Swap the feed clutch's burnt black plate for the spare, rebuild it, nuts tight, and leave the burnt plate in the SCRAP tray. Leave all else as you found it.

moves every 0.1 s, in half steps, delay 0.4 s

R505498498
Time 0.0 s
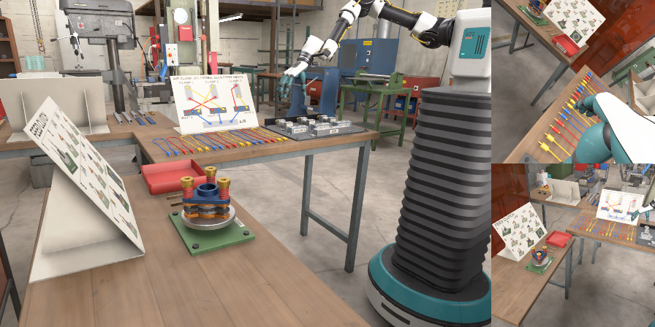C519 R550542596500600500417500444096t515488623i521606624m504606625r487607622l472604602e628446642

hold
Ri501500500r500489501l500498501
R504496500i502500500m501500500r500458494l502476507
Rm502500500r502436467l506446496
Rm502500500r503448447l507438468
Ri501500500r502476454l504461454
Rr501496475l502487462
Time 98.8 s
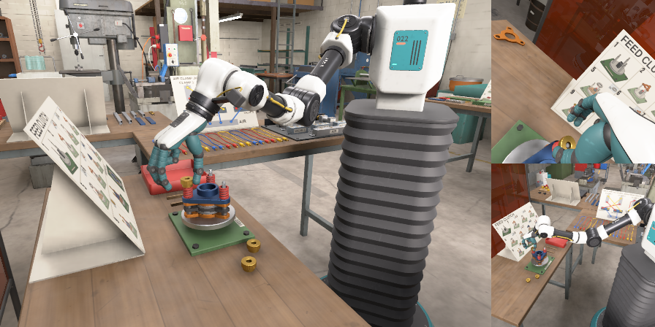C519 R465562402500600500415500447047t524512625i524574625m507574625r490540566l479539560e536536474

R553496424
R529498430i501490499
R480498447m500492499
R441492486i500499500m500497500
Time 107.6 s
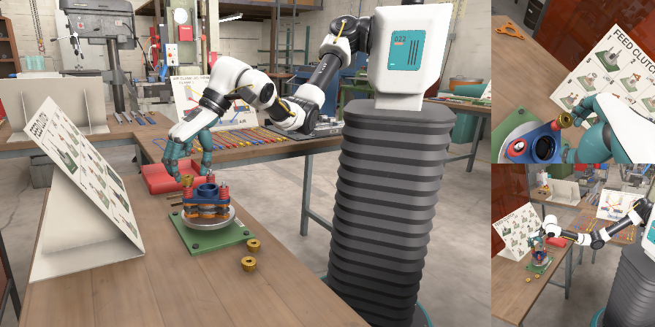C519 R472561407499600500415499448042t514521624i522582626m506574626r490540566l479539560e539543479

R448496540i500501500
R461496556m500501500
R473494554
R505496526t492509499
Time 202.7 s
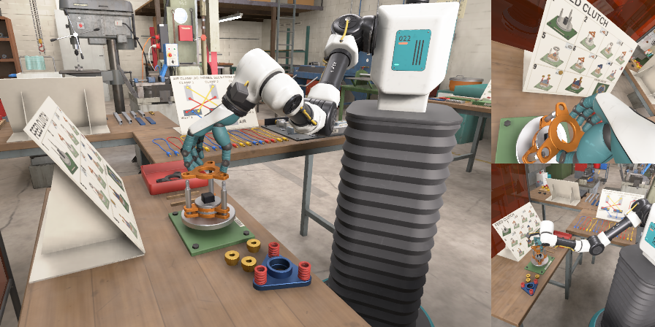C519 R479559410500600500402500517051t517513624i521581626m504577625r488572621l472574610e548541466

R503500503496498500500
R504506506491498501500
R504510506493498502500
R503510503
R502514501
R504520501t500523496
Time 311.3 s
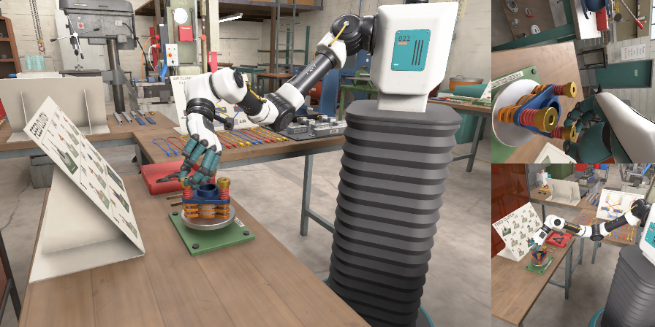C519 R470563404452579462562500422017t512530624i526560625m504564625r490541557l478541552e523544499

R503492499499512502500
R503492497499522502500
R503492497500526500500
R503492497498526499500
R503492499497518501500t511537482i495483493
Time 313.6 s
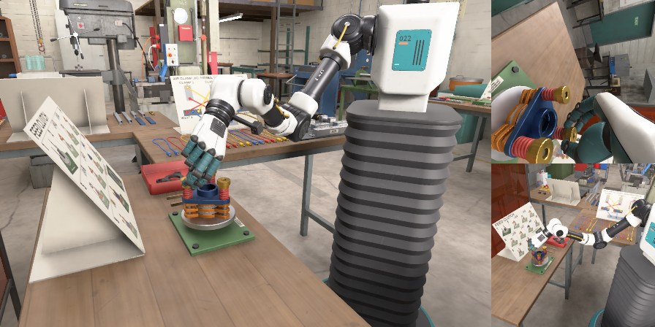C519 R471563404441579483528500404018t516529624i526559624m504565625r490543556l478542551e535551493

Rt499500500i497504500m502499500r500500504
Ri498499500r500500503l500500503
Rr500500502l500500502
Ri500498501r500500502l500500502
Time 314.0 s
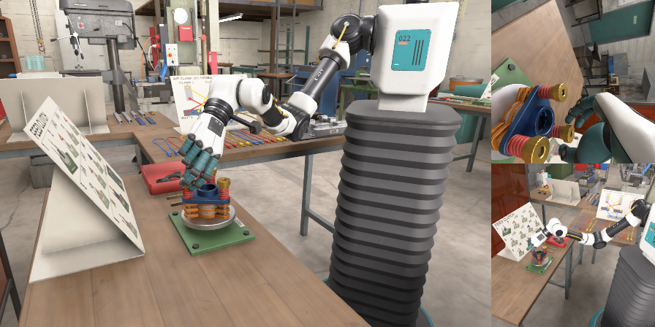C519 R470563403441579483527500404039t516519624i526571625m504575625r490542559l478541553e534551493

Rr500500502
Rr500500502
R504496501500498500500
R503496503500486500500r500499501
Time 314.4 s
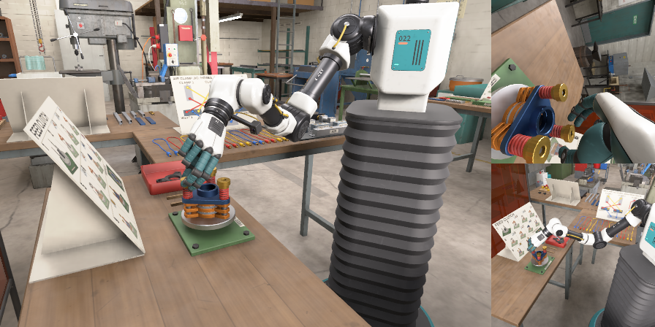C519 R470563404441579483527500404040t515519624i523575625m506574625r490541563l478540558e534551493

R502496505500472500500
R500496504500466500500
R500496504500464500500
R500496504500464500500l500499500
R500496504500464500500
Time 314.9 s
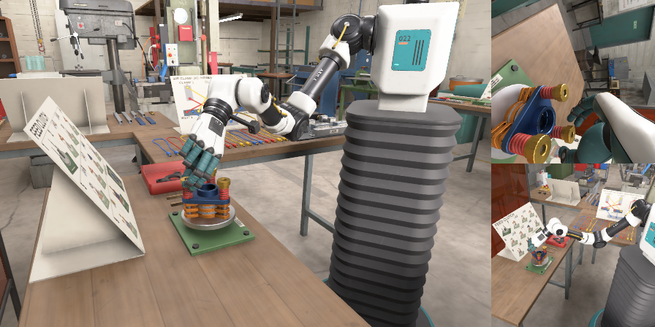C519 R470563404442579480533500405040t515519624i523574626m506574625r490541566l478540559e533551494

R500496504500464500500
R500496504500466500500
R500496504500466500500
R501496503500468500500
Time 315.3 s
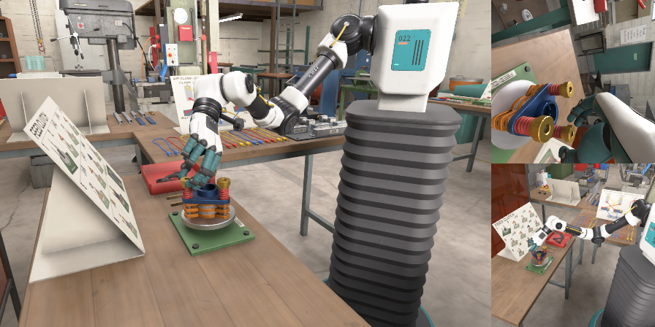C519 R470563404448579466555500417040t515519624i523574626m506574625r490540566l478539559e527547498

R501494503500478500500
hold
hold
hold
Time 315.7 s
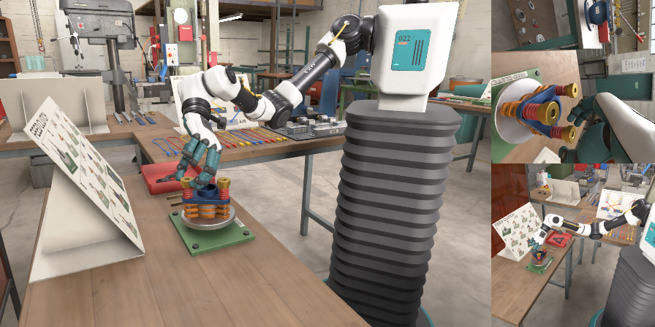C519 R470563404458579454574501433040t515519624i523574626m506574625r490540566l478539559e521542499

hold
hold
R504500501
hold
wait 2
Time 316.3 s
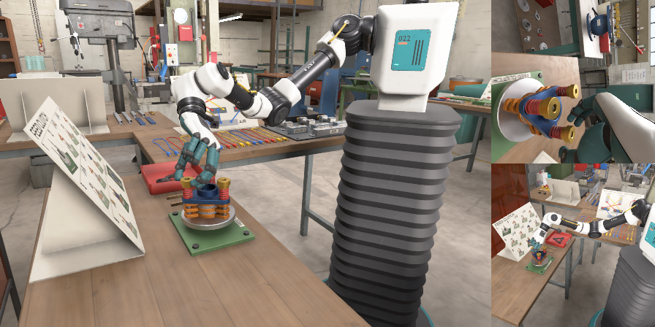C519 R470563404461579452578500438040t515519624i523574626m506574625r490540566l478539559e519540498

Rt500504500i500494500m500495500
R503496499
Rt500504500i500494500m500495500
Rt499504500i500494500m500495500
R502496501i500494500m500495500
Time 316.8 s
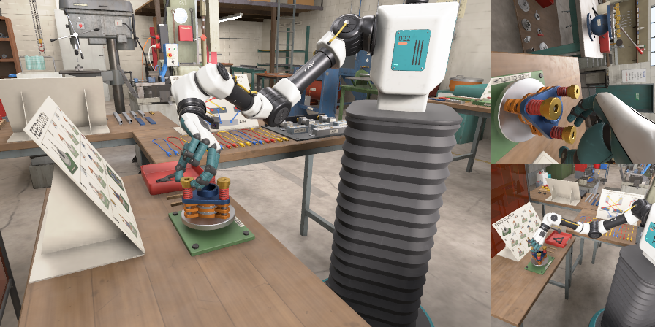C519 R470563404461579452578500438040t515519624i523574626m506574625r490540566l478539559e520540498

Rt500504500i500494500m500495500
Rt500504500i500498499m500495500
Rt500504500i500499499m500495500
Rt501507498i499494498m500497498
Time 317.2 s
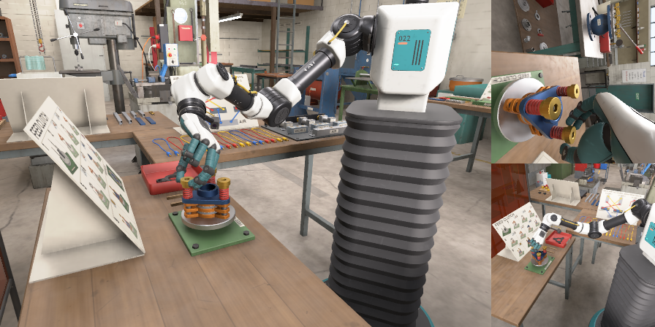C519 R470563404461579452578500438027t515524624i523566626m506567625r490540566l478539559e520540498

Rt502523493i498485496m499490495r500500498l501501498
Rt503530489i497482494m499486493r500500497
Rt503528489l501501497
Rt503529489i497483494m500485494r500500497
Rr500500497l500500498
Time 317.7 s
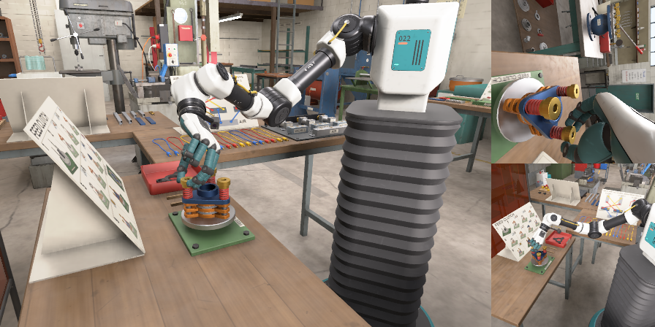C519 R470563404461579452578500438021t515527624i524563625m506564625r490540566l478539559e520540497

Rt504532487i497481493m499483493l500500498
Rt503528489i497483494m499485493r500500497l500500498
Rl500501498
Rt504531487i498482493m500484492r500501497l500501498
Rt504529488m499485493l500501498
Rt503529489i497483494r500501498l500501498
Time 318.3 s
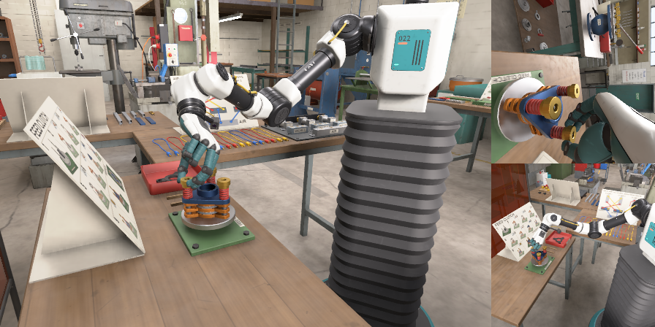C519 R470563404461579452578501438018t515529624i523561626m506563625r490540561l479540555e520540497

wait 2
R504494501500514500500r499501499
R504494500500528500500t504531488i497482493m500484493
R505494498498534499500t505534485i497480492m500482491
R505494498497532501500t507538482i496479491m500480490r500502499
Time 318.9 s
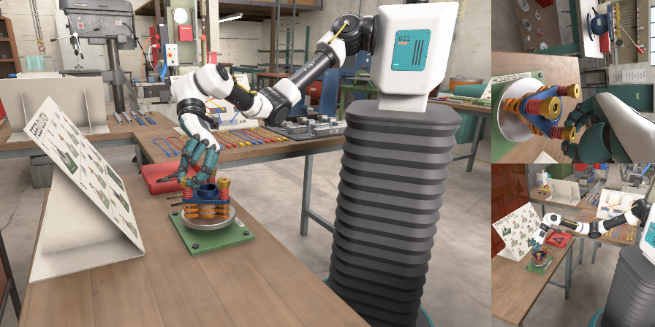C519 R470563404461579452578500438018t515529624i524561626m505563625r490541557l478542552e520540497

R504494500499522502500t508540480
Rt509541480m498480490
hold
hold
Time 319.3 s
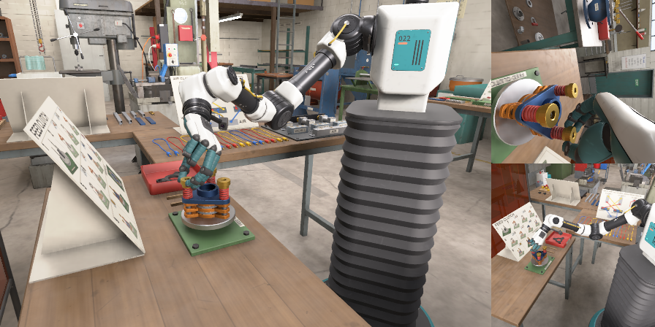C519 R470563404455579458568500427018t513528624i525560626m506563625r490542556l478542551e522543499

R502492501499512502500
R502492501499522502500
R503490499500528500500t512541480i498479491
R503490499500526500500
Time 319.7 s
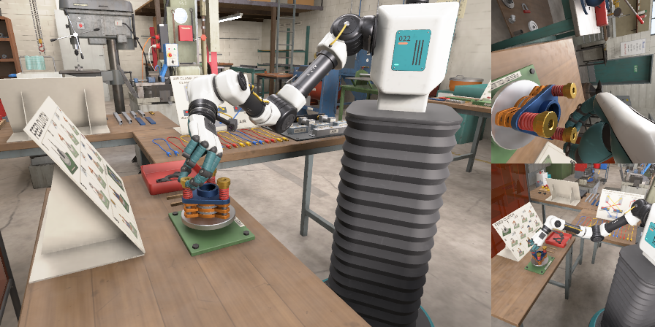C519 R470564404452579462561500421018t511528624i522560625m506562625r490543556l478542551e524545499

R502490501499518502500
Rt514542479
hold
hold
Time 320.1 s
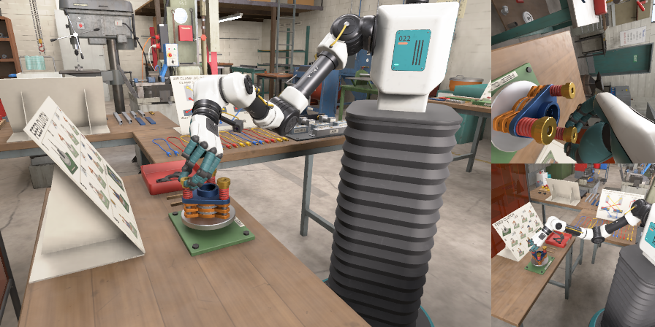C519 R470564404448579468552500414018t510528624i522560625m505562625r490543556l478542551e527547498

R502492501499514502500
R503492499499524502500
R503492499499528502500
R503492499499526502500
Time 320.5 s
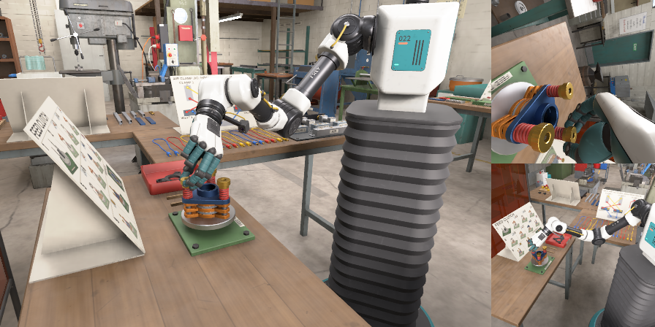C519 R470564404446579472546500411018t512528624i524559625m505562625r490543556l478542551e529549497

R500492500499518502500
R500492500500510500500
hold
Rt514542479
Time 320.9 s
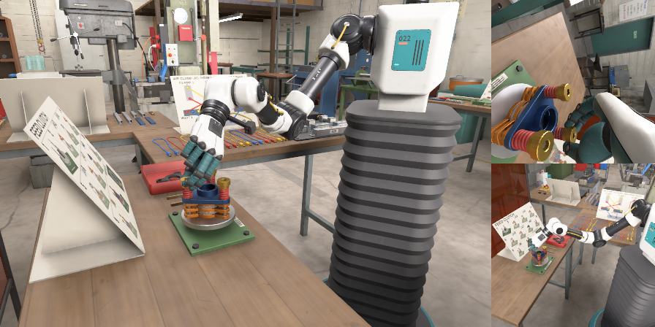C519 R470564404443579479535500406018t512529624i524559625m506563625r490543556l478542551e532550495

R499492502499504502500
R500492500499518502500
R500494500499530502500
R500492500501526503500
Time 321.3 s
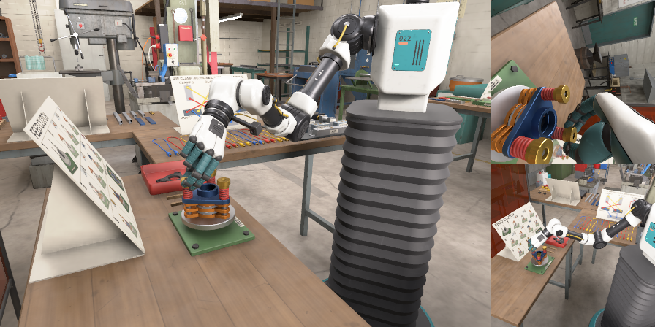C519 R470564403442579483528500404018t511528624i524559625m506563625r490543556l478542551e534551493

hold
Rt510541479i496482492m499478489
hold
R496492500497506501500
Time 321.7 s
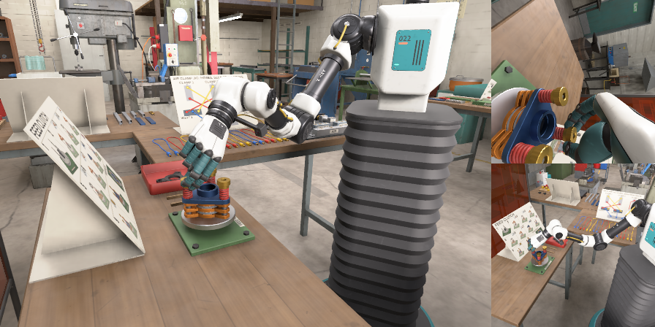C519 R471564403440579490516500401017t515529624i524558625m506564625r490543556l478542551e537552491

R494492500497518501500t509540479m506481490
R493492497499530502500
R493490497499526502500
hold
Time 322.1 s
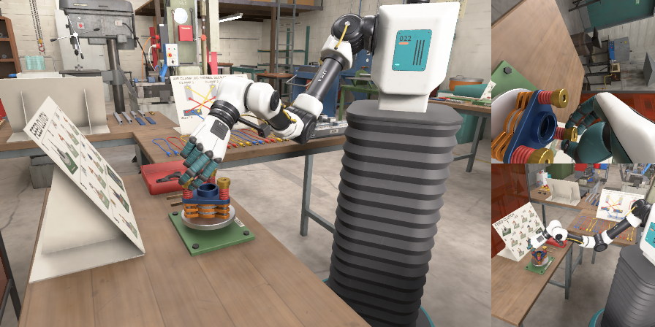C519 R471564403439579492514501401016t516529624i522559625m499562625r490543556l478542551e538552490

Rt496530484i499481492m506480491
R489488506
Rt497523489i498486494m503484493
Rt495508497i495496498m495493497
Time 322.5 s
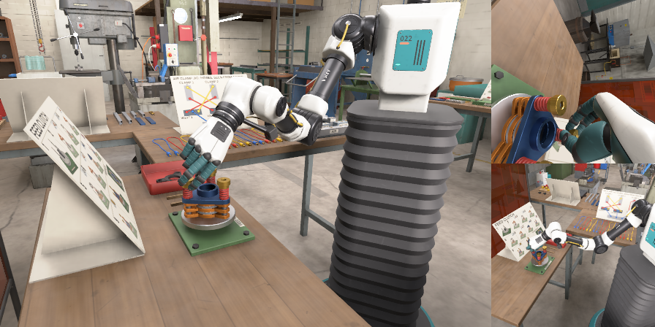C519 R471564403440580501500501400004t525539621i520556624m499561624r490543556l478542551e542552485

Rt497499500i495503500m491501499
Rt498496500i498504500m495503499
Rt499494500i499505500m497504499
Rt492482503i499514500m501513500r500498504l501498502
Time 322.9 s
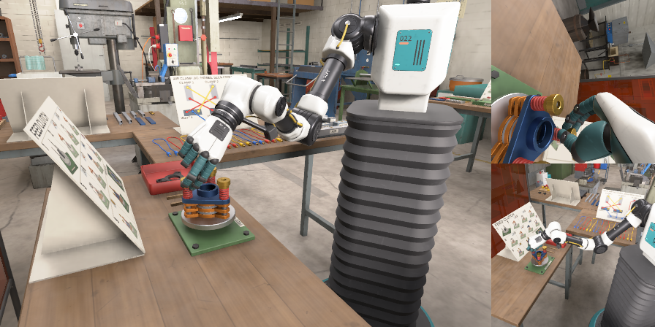C519 R471564403439580501499500400004t528539621i525554624m506562625r490543556l478542551e542552485

Rt488478504i499515500m503511501r500499503l501497503
Rt486478503i500514500m505506501r500498507l500498505
Rt491491501i501506500r500499504
Rt496501500i502499500m504499500l500500502
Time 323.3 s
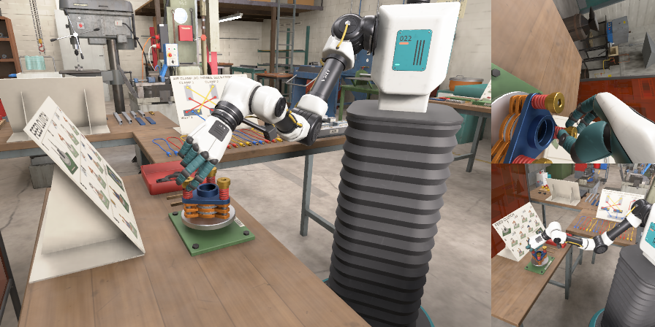C519 R470564403439579501499500400013t529537621i523563625m499565624r490543556l478542551e542552486

Rr500500502l501500502
Rt501504500i501497500r500500502
Rr500500502
Rr500500502l500500502
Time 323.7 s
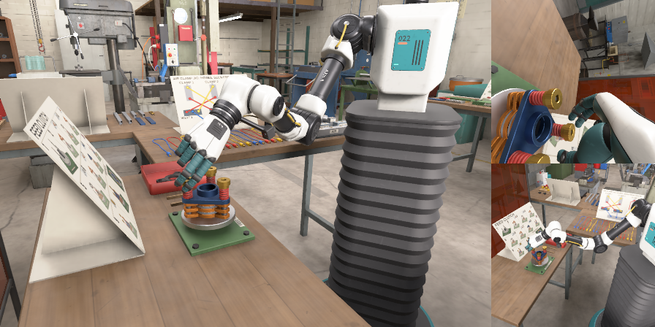C519 R469563404439579501499500400046t515515624i523577625m504574625r490541562l478539556e541552486

hold
hold
Rr500499501
hold
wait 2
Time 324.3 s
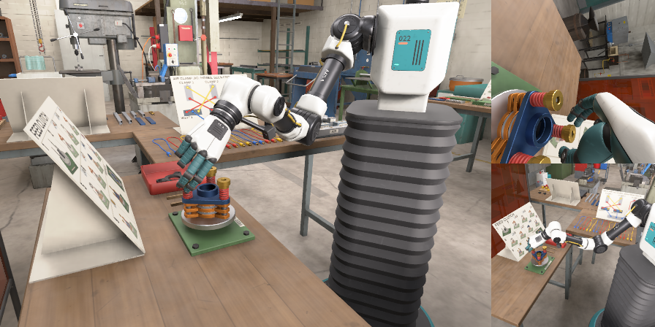C519 R469563403439579501499500400040t515519624i524574625m506574625r490540566l478539559e542552485

hold
R504490501
R504484501
R502478501
R502478501
R502478501
R504480501
R504480501
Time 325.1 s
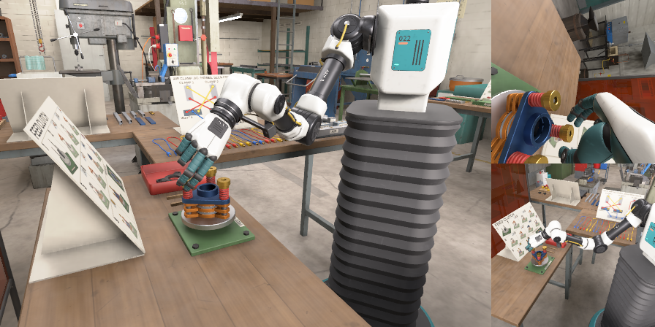C519 R470562403439579501499500400040t515519624i524574625m506574625r490540566l478539559e542552485

R502482501
R502486501
hold
hold
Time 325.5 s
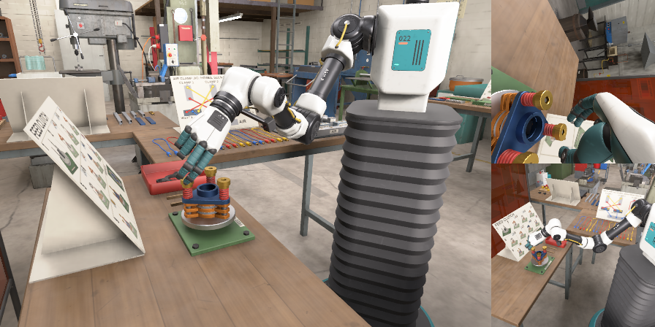C519 R470558403439579501499500400040t515519624i524574625m506574625r490540566l478539559e541551484

hold
R503498503499486502500
R503498503499470502500
R502498505500462500500
R502496505500462500500
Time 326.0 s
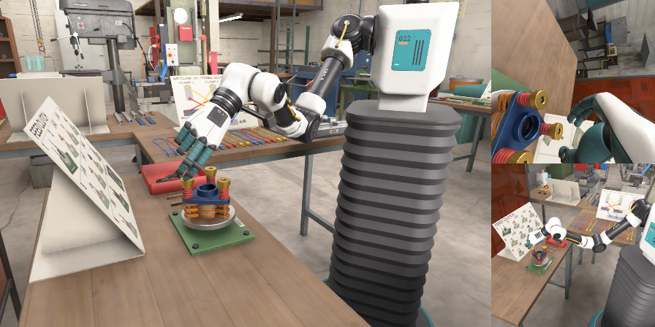C519 R469557403439579501499500400040t515519624i524574625m506574625r490540566l478539559e540551484

R502496505500462500500
R502496505500462500500
R502496505498464499500
R502498505499464497500
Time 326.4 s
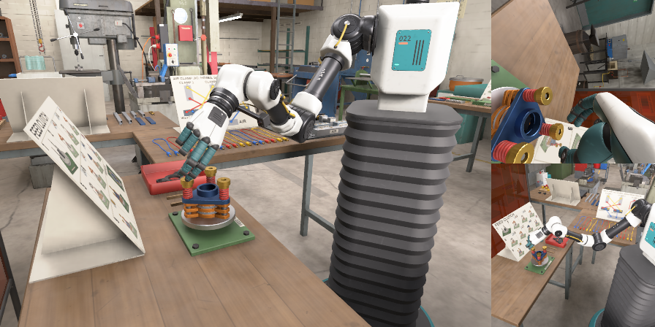C519 R470557403439579491516500401040t515519624i524574625m506574625r490540566l478539559e536550489

R500498504501462498500
R500496504500462500500
R500498504500462500500
R502500505500464500500
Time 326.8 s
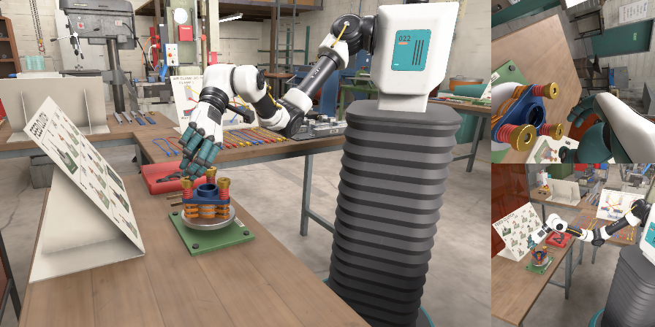C519 R470557404443578475541500409040t515519624i524574625m506574625r490540566l478539559e529548495

R500496504498466499500
R500500504500470500500
R501508503500480500500
R504518501
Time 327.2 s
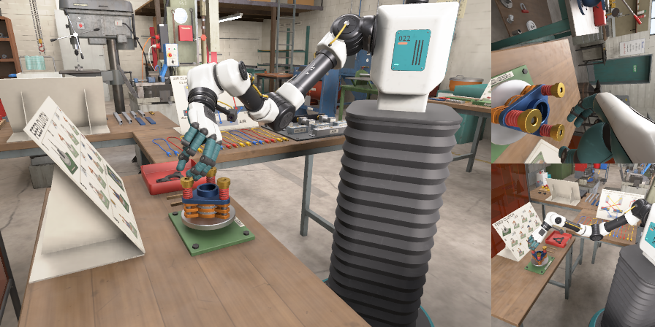C519 R470558404452579461564500423040t515519624i524574625m506574625r490540566l478539559e522543498

R504522501
R504520501
R504512501
hold
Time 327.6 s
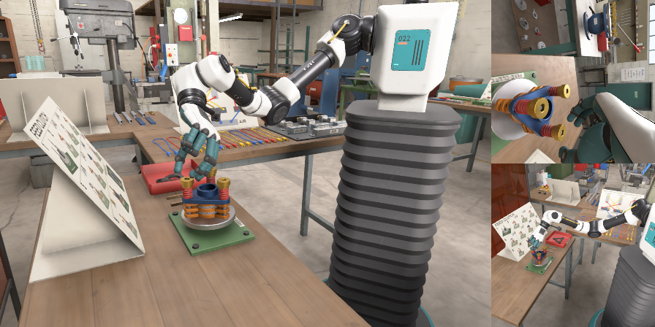C519 R470559404461579452578500437040t515519624i524574625m506574625r490540566l478539559e519539498

hold
hold
R502496501t500505500i500496500m500495500
R500496500
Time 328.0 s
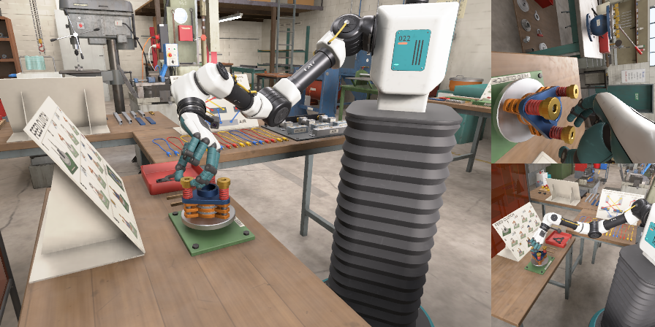C519 R470563404462579452578500438040t515519624i524574625m506574625r490540566l478539559e519540498

Rt500505500i500496500m500495500
Rt500504500i500496500m500495500
Rt500504500i500496500m500495500
Rt500504500i500496500m500495500
Rt500504500i500496500m500495500
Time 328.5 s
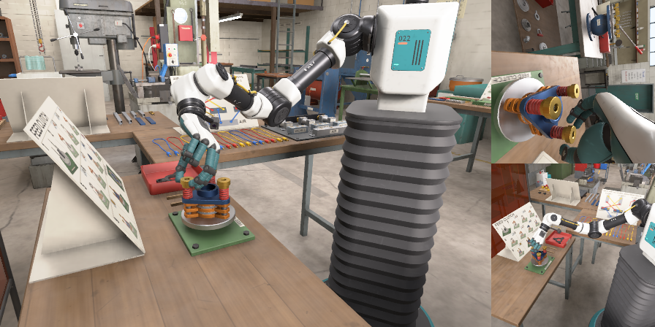C519 R470563404462579452578500438032t515523624i524570625m506569625r490540566l478539559e519540498

Rt499500500i500496500m500500499
Ri500496500
R502496501t500508498i499497499m500495498
Rt502524492i498491497m500487496r500500498l500501498
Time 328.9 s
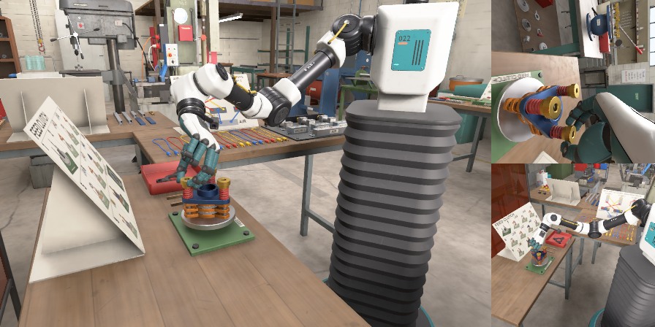C519 R470563404462579452578500438023t515527625i524566625m506565626r490540566l478539559e519540498

Rt503531488i498488495m499484494r500500497l501500497
Rt503529489l501501497
Ri498488496r500500497l501501498
Rt504531487i497486495m500483492r500500497l501501498
Rt504534485i497484494m500481491l500500498
R504492500t505537482i497482493m500479490r500500497l500500498
